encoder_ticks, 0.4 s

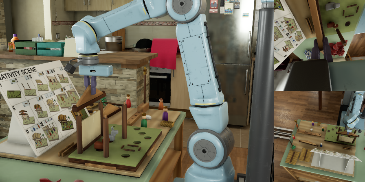R joints 12 7 8 103 -25 82 62, 465 -38 220, 0 0 -100, -100 0 0, 9. Torso joints 482. Base. Camera 4 922 446, 29 -93 -21, -96 -30 0
2186,2132,2135,3224,1768,2982,2758,9,482,0,0,2048

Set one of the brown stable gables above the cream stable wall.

2184,2133,2136,3230,1771,2973,2764,0,482,0,0,2048
